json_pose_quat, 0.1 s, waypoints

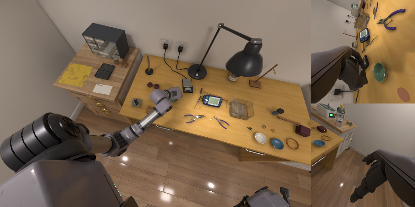R 470 -383 960, 14 -3 -99, 55 -83 10, 96, tips 15 -12 123, 26 105 124, 5 106 125, -16 106 122, -40 102 103. L 564 287 821, 42 39 -82, -80 59 -13, 0, tips 15 -36 108, 22 -55 109, 5 -44 68, -12 -41 61, -27 -38 55. Base. Camera 199 48 1547, 27 34 -90, 78 -63 0
{"right": {"position": [0.470, -0.383, 0.960], "rotation": [0.032, 0.954, 0.292, 0.063], "gripper": 0.096, "thumb": [0.015, -0.012, 0.123], "index": [0.026, 0.105, 0.124], "middle": [0.005, 0.106, 0.125], "ring": [-0.016, 0.106, 0.122], "little": [-0.040, 0.102, 0.103]}, "left": {"position": [0.564, 0.287, 0.821], "rotation": [0.292, -0.445, 0.843, 0.077], "gripper": 0.000, "thumb": [0.015, -0.036, 0.108], "index": [0.022, -0.055, 0.109], "middle": [0.005, -0.044, 0.068], "ring": [-0.012, -0.041, 0.061], "little": [-0.027, -0.038, 0.055]}, "base": [0.000, 0.000, 0.000]}

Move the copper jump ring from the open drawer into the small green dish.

{"right": {"position": [0.469, -0.383, 0.960]}, "left": {"position": [0.564, 0.289, 0.790], "rotation": [0.293, -0.445, 0.843, 0.075], "thumb": [0.016, -0.040, 0.107], "index": [0.022, -0.053, 0.108]}}
